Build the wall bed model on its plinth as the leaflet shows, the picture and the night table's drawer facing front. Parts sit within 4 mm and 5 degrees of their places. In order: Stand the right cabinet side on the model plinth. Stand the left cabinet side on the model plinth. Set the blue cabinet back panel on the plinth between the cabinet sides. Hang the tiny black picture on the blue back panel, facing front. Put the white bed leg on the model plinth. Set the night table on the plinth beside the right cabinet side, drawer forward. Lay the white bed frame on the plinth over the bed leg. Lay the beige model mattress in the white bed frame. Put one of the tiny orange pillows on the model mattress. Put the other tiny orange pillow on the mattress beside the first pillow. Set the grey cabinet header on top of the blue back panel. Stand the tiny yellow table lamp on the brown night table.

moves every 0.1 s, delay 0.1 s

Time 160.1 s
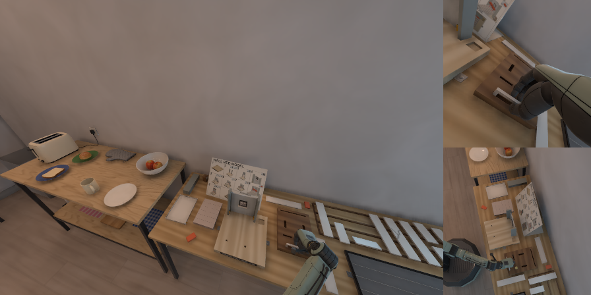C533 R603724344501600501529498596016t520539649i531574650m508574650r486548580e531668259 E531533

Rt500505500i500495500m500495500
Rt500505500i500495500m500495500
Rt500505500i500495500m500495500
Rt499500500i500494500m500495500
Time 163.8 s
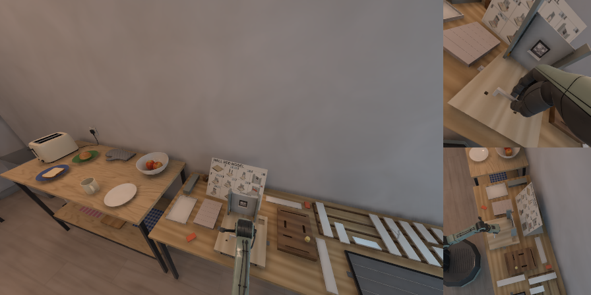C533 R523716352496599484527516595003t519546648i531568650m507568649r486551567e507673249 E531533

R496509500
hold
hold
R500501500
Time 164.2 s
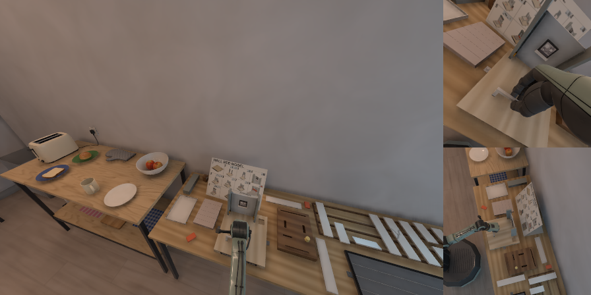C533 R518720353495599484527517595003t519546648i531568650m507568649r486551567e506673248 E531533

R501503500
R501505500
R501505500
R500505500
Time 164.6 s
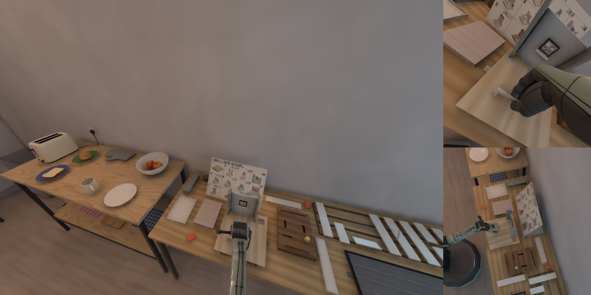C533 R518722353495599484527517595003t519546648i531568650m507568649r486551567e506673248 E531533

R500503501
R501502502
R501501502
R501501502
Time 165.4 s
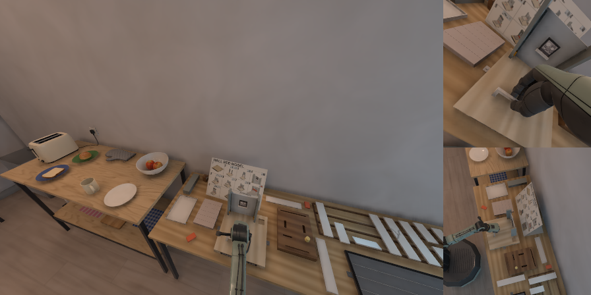C533 R518724353496599488527512595003t519546648i531568650m507568649r486551567e506673246 E531533

R499502497506500498500
R499502497506500498500
R499503497505500499500
R499504497504500499500
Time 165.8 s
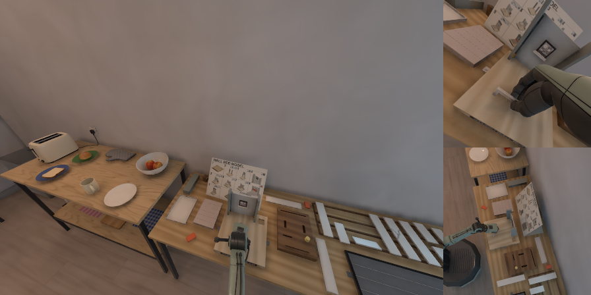C533 R518724352499600497528503596003t519546648i530568650m508568650r486552567e505673239 E531533

R499505497504500499500
R499506497504500499500
R500504498503500499500
hold
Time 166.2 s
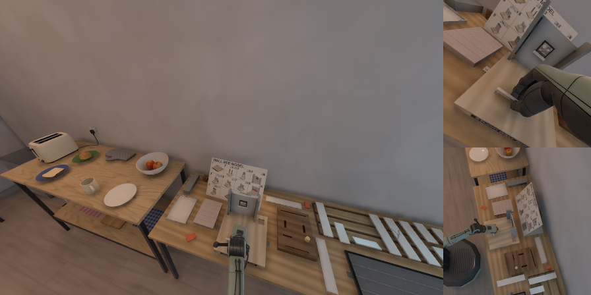C533 R518726352500600503528497596003t519546648i530568650m508568650r486552567e504673234 E531533

hold
hold
R500501500
Rt501513495i499493497m500494497
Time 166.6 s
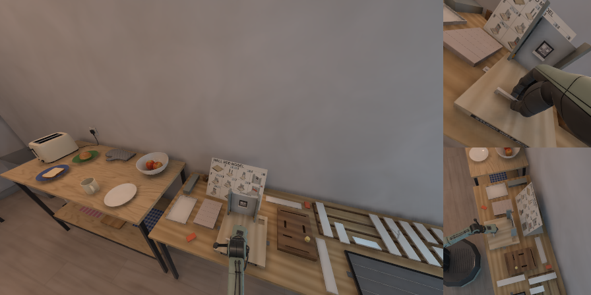C533 R518726351501600504528496596003t519546648i530568650m508568650r486552567e504673233 E531533

Rt500504499i500497499m500498499
Rt500499500i500501500m500501500
hold
Ri500501500m500501500
Rt500499500i500501500m500501500
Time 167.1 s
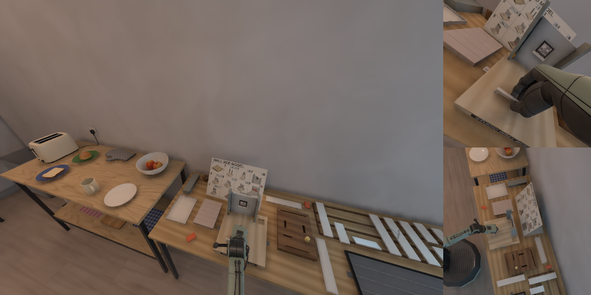C533 R518726351501600504528496596006t519544649i531569650m508569650r486552567e504673233 E531533

Rt500497500i500503500m500503500
Rt500492500i500507500m500507500r500498503
Rt500491500i500508500m500508500r500497507
Rt500494500i500505500r500497508
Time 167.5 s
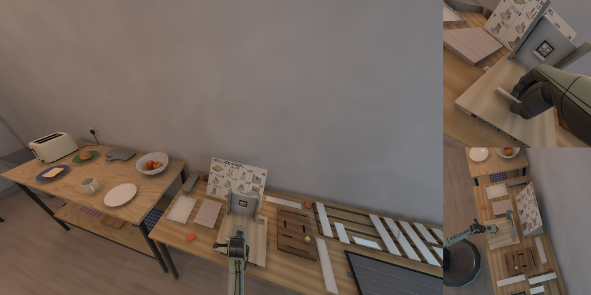C533 R518726351501600504528496596016t519539649i531574650m508574650r486551569e504673233 E531533

Rr500498507
Rr500500505
R501498500r500500504
R501488500
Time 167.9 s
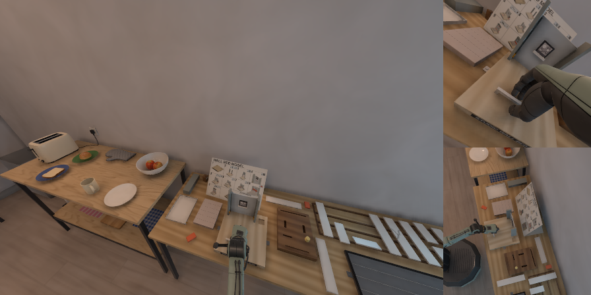C533 R518726351501600504528496596024t519535649i531577650m508578650r486548577e504673233 E531533

R502479499
R511480497500503500500
R522484495500506500500
R532487493500508500500
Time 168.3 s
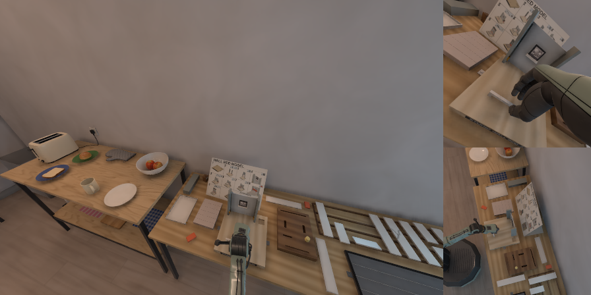C533 R522719351501600504531496595024t519535649i531577650m508578650r486548580e504673234 E531533

R538490491500510500500
R536492491499510500500
R531492493499508499500
R524494495500506499500
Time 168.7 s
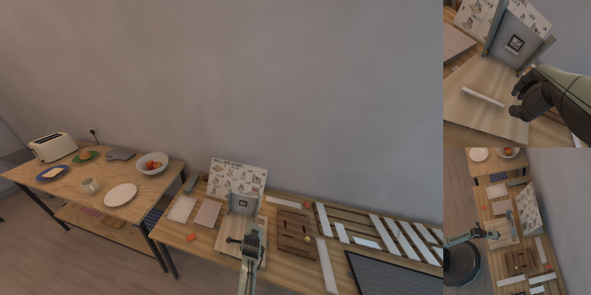C533 R537714347501600504543496590024t519535649i531577650m508578650r486548580e504673234 E531533

R516496496500504499500
R508498498
R503499499500501500500
hold
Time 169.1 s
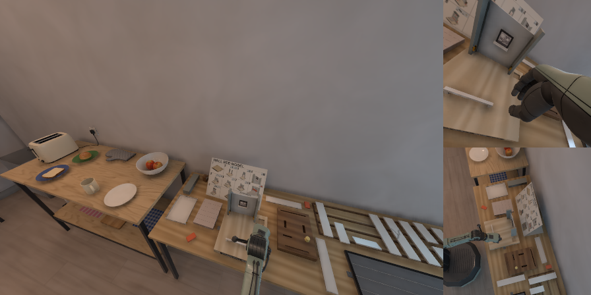C533 R543713346501600504548496588024t519535649i531577650m508578650r486548580e504673235 E531533

hold
Ri500501500
Rt500495501i500507502m500496497
Rt500481503i497523504m498482483
Rt500465501i493536501m499473460
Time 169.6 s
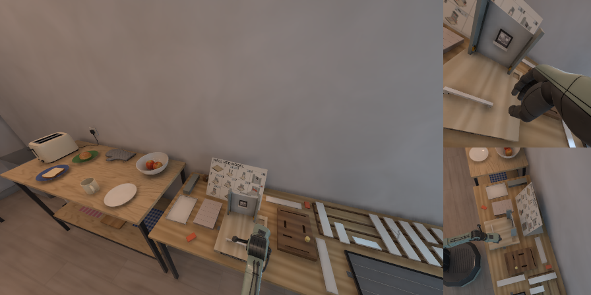C533 R543712345501600504548496588027t519532649i531582651m508575648r486548580e504673235 E531533

Rt501463499i494537497m500479453
Rt500470496i493525495m501492463
Ri494512497
Rt500493498m501500493
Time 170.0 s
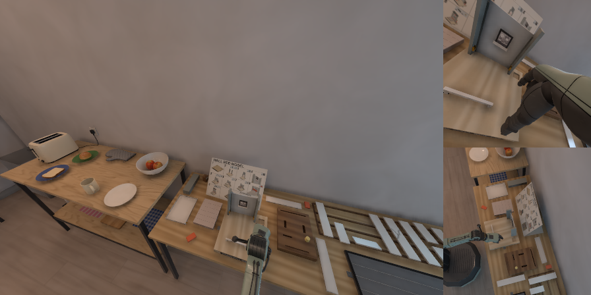C533 R543712345501600504548496588077t519491649i523623649m507551597r486548580e504673235 E531533

Rm501501495
Ri500501500
B500500504
B500500511
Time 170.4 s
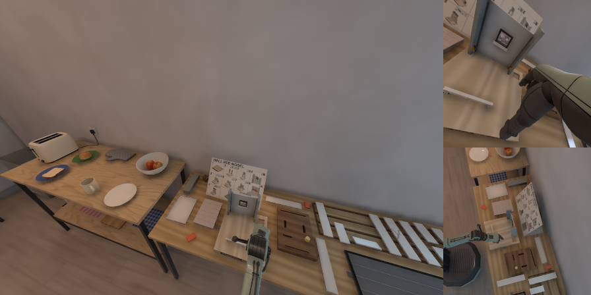C533 R543712345501600504548496588081t519487647i519624649m508552591r486548580e504673235 E531533

B500500519
B500500526
R499500501 B500500533
B500500539
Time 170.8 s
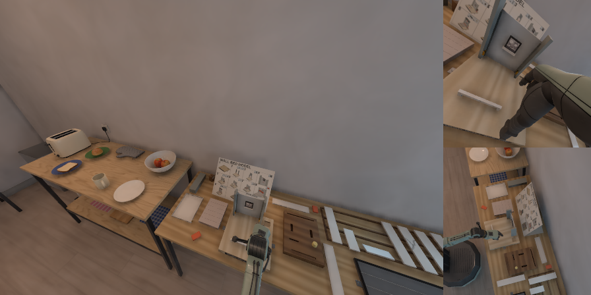C533 R543712345501600504548496588082t519487647i520625648m508552590r486548580e504673235 E531533

B500500545
B500500550
R499500500 B500500555
B500500559
